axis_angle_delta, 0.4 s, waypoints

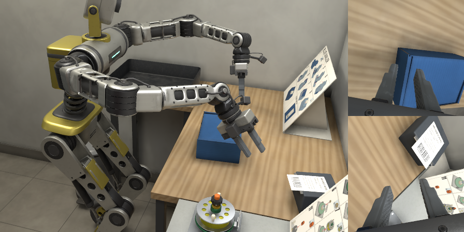R 650 -242 157, 63 -11 -77, 73 -26 63, 42. L 579 151 162, 14 -33 -93, 1 -94 34, 26. Base. Camera 625 -1218 775, -20 86 -47, 97 24 3

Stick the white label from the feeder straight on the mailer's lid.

right position: 6.4 -2.3 -2.3; rotation: -0.46 -0.65 0.60 24.3
left position: 0.0 0.0 0.0; rotation: 0.51 -0.73 0.45 0.1
base: 0.0 0.0 0.0
